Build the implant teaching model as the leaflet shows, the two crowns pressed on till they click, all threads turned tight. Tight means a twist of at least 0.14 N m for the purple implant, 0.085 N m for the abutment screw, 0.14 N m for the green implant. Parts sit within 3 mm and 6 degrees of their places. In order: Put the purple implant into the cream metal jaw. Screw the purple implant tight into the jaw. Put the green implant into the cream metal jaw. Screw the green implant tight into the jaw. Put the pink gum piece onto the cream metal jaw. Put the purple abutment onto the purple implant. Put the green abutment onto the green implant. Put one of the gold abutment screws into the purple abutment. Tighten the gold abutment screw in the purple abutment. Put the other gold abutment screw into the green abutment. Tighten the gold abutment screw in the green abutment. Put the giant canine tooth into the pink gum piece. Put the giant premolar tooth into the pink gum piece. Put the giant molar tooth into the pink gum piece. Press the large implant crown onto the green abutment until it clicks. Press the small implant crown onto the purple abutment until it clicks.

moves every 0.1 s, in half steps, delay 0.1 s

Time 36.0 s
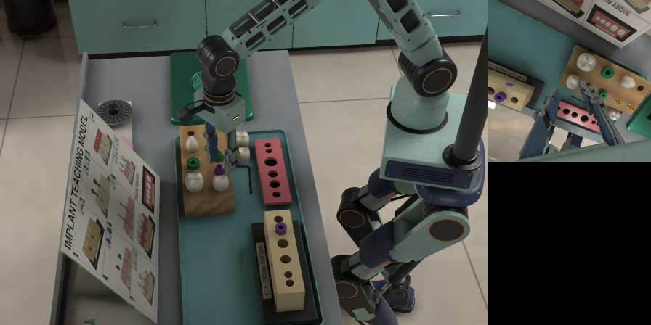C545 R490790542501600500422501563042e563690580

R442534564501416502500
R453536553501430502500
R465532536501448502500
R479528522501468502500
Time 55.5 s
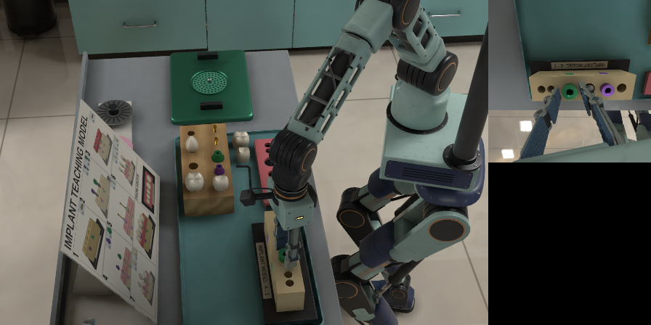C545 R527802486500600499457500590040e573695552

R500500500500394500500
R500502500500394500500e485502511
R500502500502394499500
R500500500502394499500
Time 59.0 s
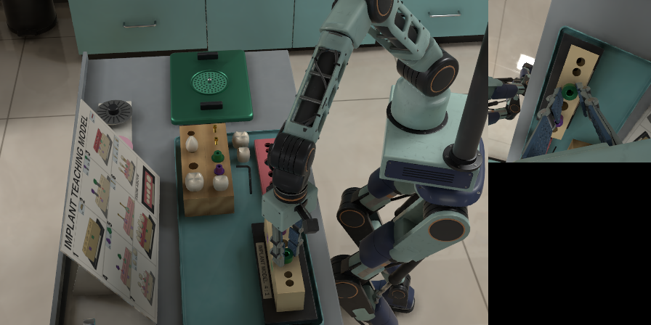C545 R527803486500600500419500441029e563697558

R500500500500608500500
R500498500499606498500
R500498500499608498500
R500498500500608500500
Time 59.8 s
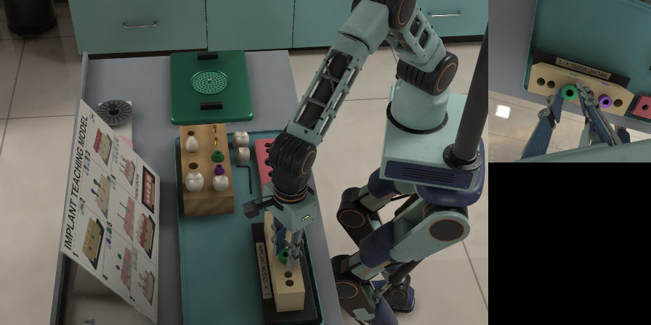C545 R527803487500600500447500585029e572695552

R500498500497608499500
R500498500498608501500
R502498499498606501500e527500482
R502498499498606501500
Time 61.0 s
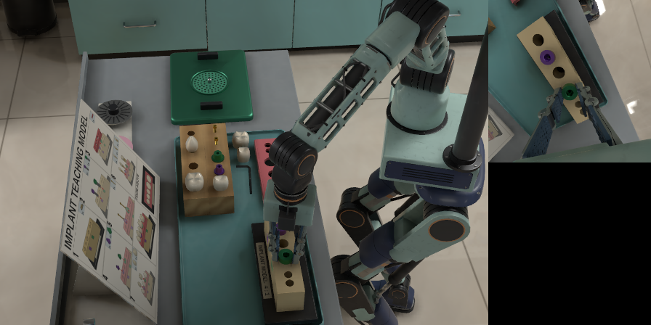C545 R527804487500600500598500481029e585696541

hold
R502498499500496500511
R502498499500488500500
R500498500500454500500
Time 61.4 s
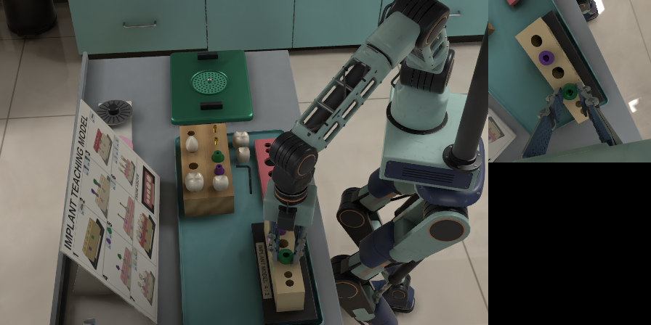C545 R527803486500600500598500482034e585696541

R498500501500420500500
R498500501500406500500
R499500503501402502500
R501500502501402502500
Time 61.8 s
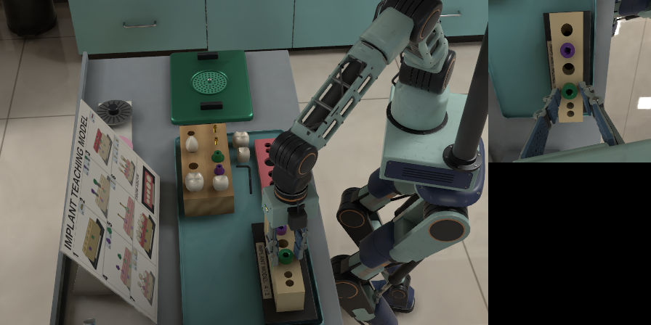C545 R527803486500600500591500541040e582696544

R500500500500404500500
R500502500502404499500
R500500500502402499500
R500500500500402500500
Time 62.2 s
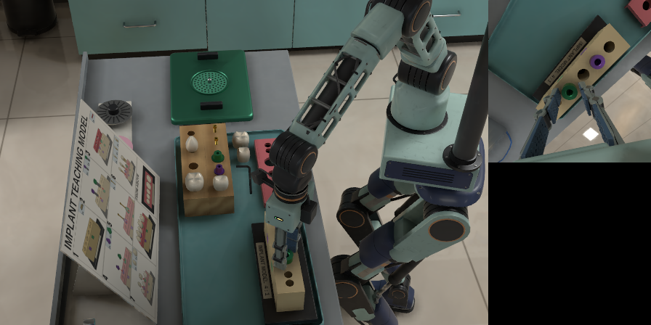C545 R527803487500600500539500592040e578695547

R498500501500404500500
R500500500500404500500
R500500500500404500500
R500500500501404502500
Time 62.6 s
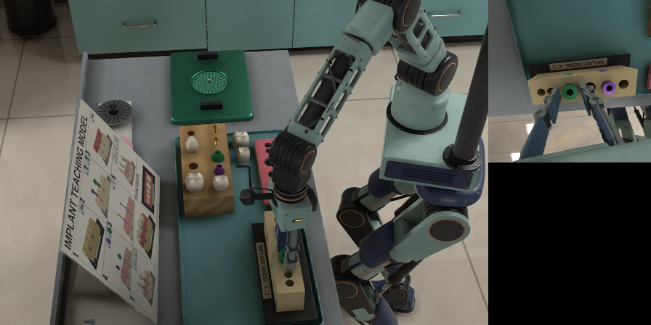C545 R527803486500600500466501594040e574695551

R500502500501402502500
R500502500502402499500
R499500503502402499500e484502509
R500500500500402500500
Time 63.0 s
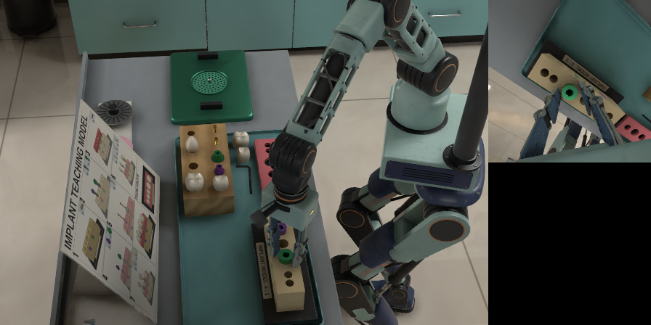C545 R527803487500600500411500546040e569696554

R502500499500402500500
R500500500500402500500
R498500501500410500500
R500500500501446502500
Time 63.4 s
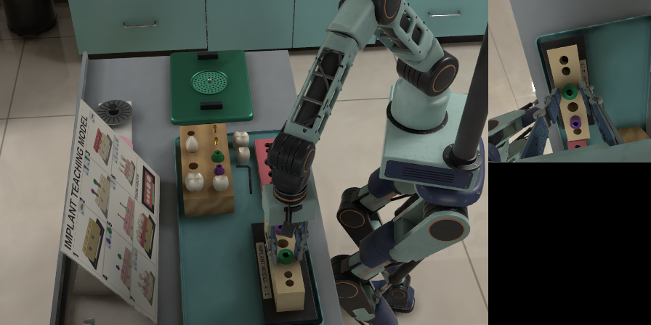C545 R527803487500600500404500473040e566696556

R500500500500482500500
R502500499500498500500
hold
R500500500500500500460
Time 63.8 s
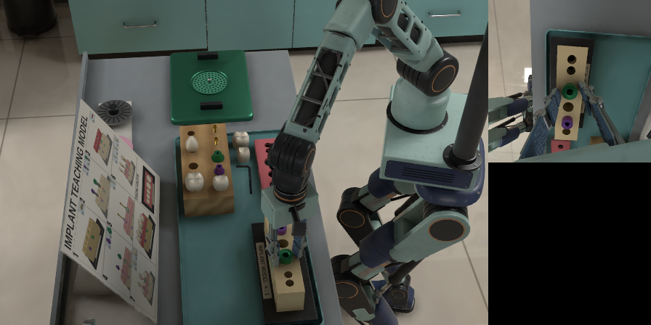C545 R527803487500600500409500458040e564697557

hold
hold
hold
hold
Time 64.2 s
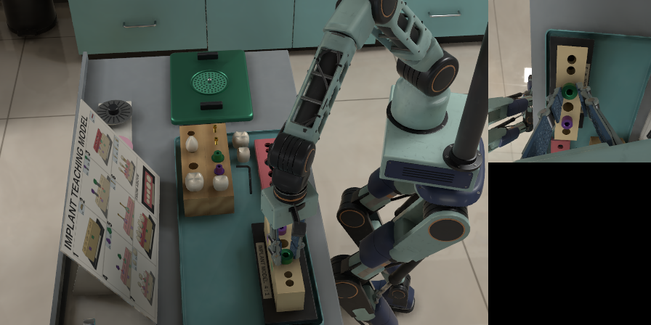C545 R527803487500600500409500458030e564697557

hold
R500500500500508500500
R500500500500546500500
R500500500500586500500
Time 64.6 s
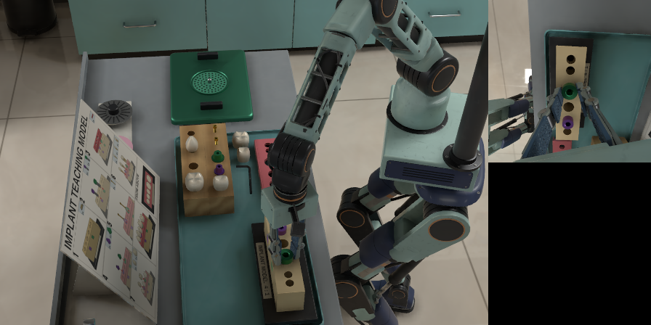C545 R527803487500600500407500464029e564697557

R500500500500604500500
R500500500500608500500
R500500500500606500500
R499500498497608499500
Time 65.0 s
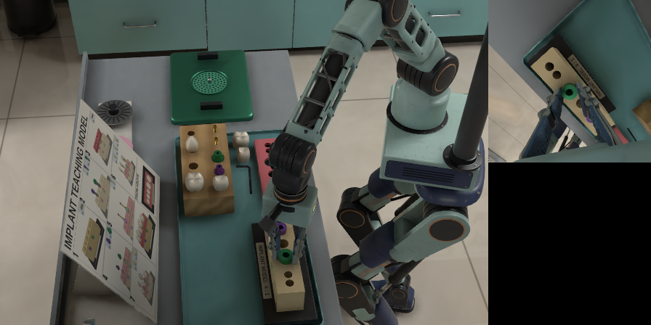C545 R527803487500600500409500541029e568696554

R499500498497608499500
R499500498500608500500
R498500501500608500500
R498500501498604501500
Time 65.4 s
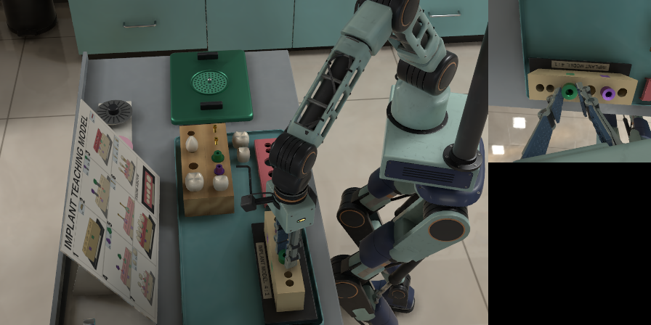C545 R527804487500600500468500595029e573695551

R498498501498590501500
R498498501498572501500
R498498501498554501500
R498498501498540501500
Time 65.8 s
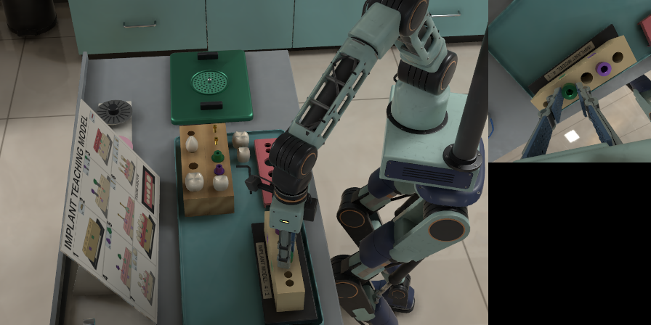C545 R527804487500600500530500595029e577695548

R498498501498530501500
R498498501500524500500
R498498501500522500500
R498498501498520501500
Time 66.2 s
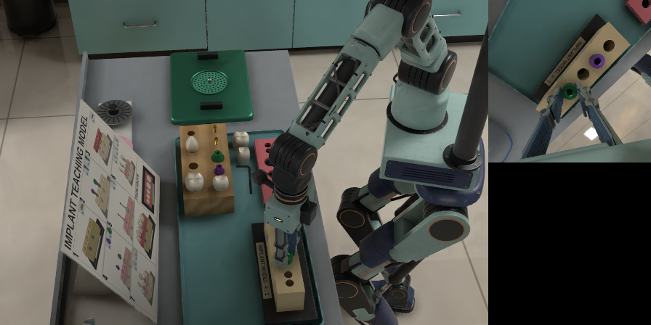C545 R527804487500600500551500586029e578695547

R498498501500514500500
R498498501500510500500
R498498501501508502500
R500498500501506502500
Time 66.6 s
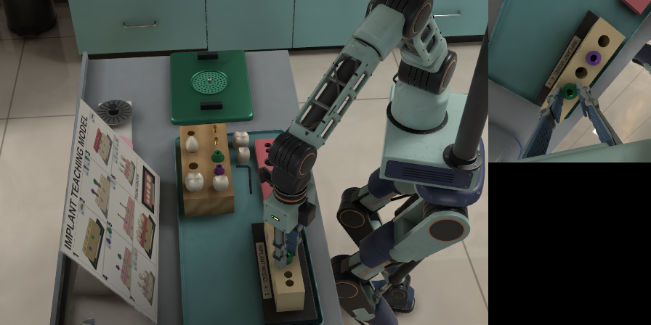C545 R527804487500600500560500580029e578695547

R498498501500506500500
R498498501500508500500
R498498501498508501500
R498498501498508501500
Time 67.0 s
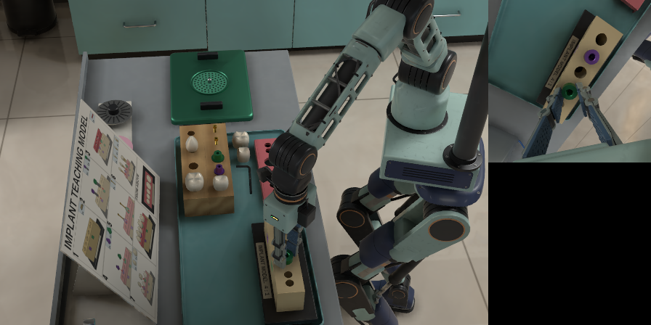C545 R527804487500600500563500578029e579695546

R500500500500498500500
hold
hold
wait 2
R500500500500498500540
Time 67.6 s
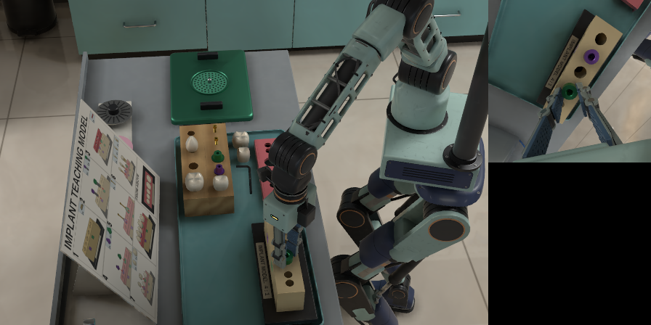C545 R527804487500600500563500577029e579695546

R500500500500498500540
R500500500500498500540
R500500500500500500537
hold
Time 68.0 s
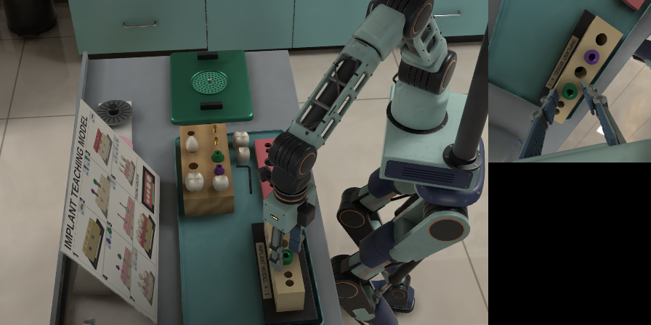C545 R527804487500600500563500578056e578695546

hold
hold
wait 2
Re487500510
Re477500518
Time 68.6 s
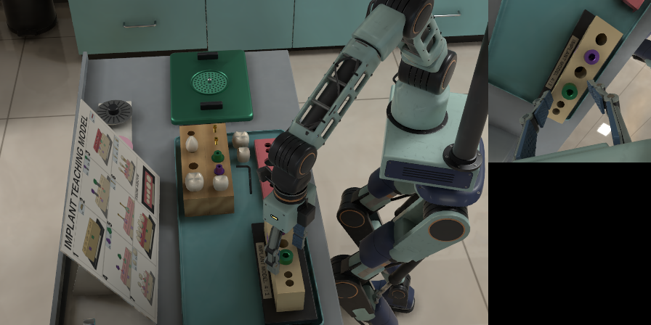C545 R527804487500600500563500578074e578695546

Re476500519
Re477500516
R500494500
R501486502
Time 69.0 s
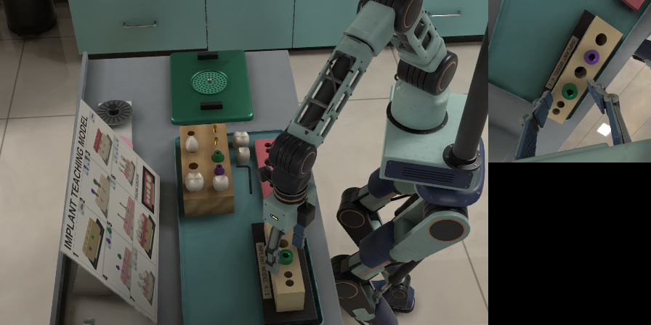C545 R527804486500600500563500578074e574695550

R501468508500502500500
R500448520500506500500
R498444540500512500500
R498456566502518499500
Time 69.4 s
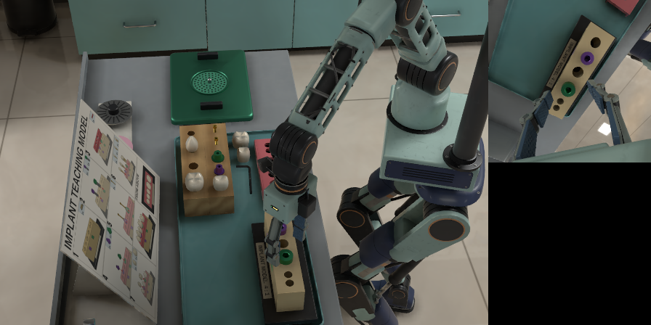C545 R527797488500600499565500576074e575692554

R495470591502524499500
R493480612500532500500
R493488622500534500500
R495492626502534499500
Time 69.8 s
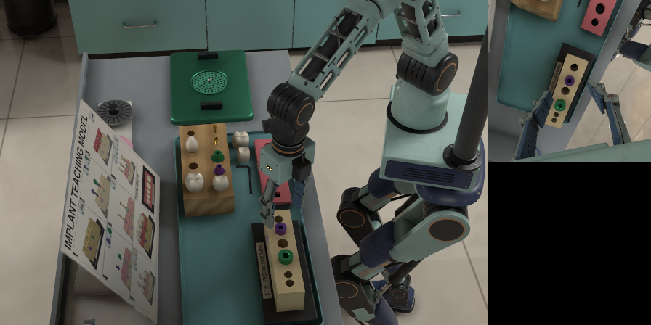C545 R525789508499600499578501563074e582684566

R494496624501536497500
R495498626501536497500
R494506624502534499500
R494516624502534499500
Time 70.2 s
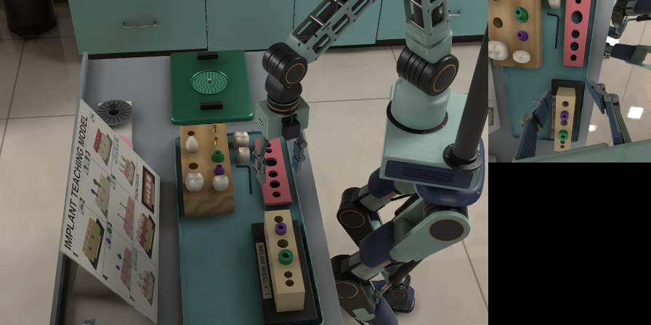C545 R524788535500600499592500540074e590679579

R493534616502532499500
R495550596502526499500
R497568569504520500500
R497584545504514500500
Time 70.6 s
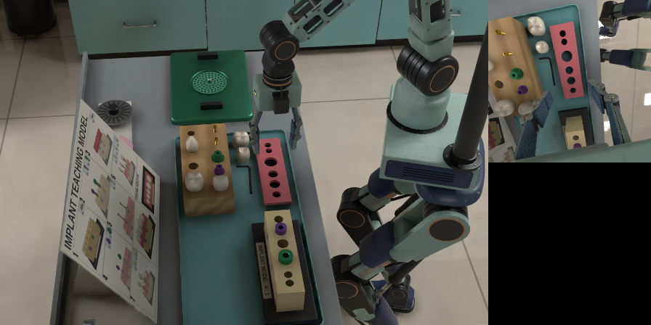C545 R522795560500600499599500517074e592677585

R496584521
R497572508
R501552502
R500532500
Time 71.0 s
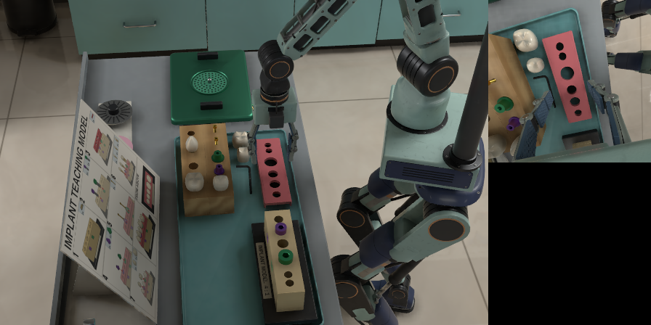C545 R522813566501600501599499511074e582681581

R500516500
R502506499
hold
hold
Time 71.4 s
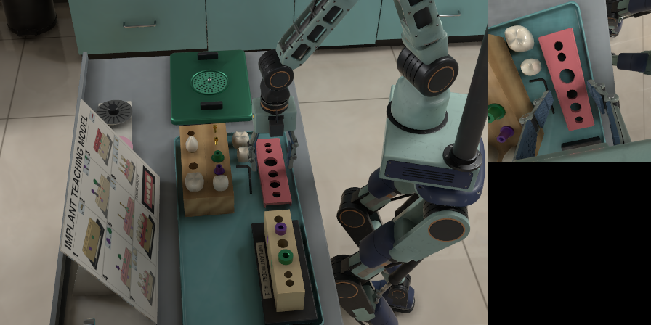C545 R522817567500600501599500511074e579682579

R500500500500500500508
R500502500
R500504500498502501500
R502508499
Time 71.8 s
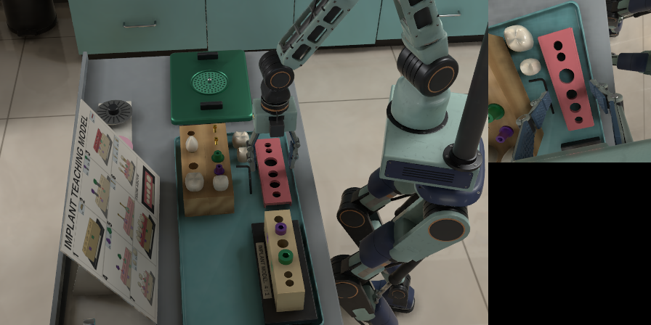C545 R522818566500600501599500511082e579682579

R502510499
R500512500
R500510500
R500510500
